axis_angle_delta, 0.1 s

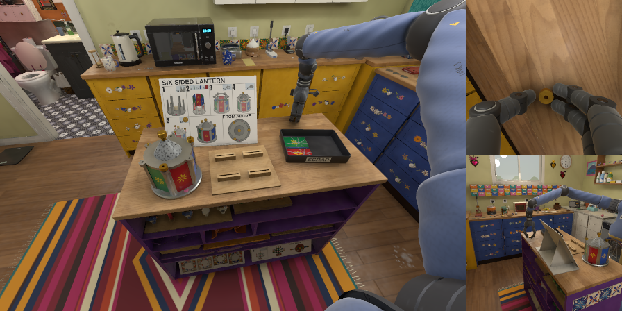R 940 -515 22, 0 -1 -100, -88 47 -1, 27, tips 0 -26 177, 15 24 178, -15 23 178. Camera 138 -21 554, 72 -13 -68, -18 -98 0

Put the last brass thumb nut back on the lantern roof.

position: 0.0 0.0 -0.3; rotation: -0.79 -0.60 0.14 0.1; gripper: 1.9; thumb: 0.0 0.5 0.0; index: 0.0 -0.5 0.0; middle: 0.0 -0.4 0.0
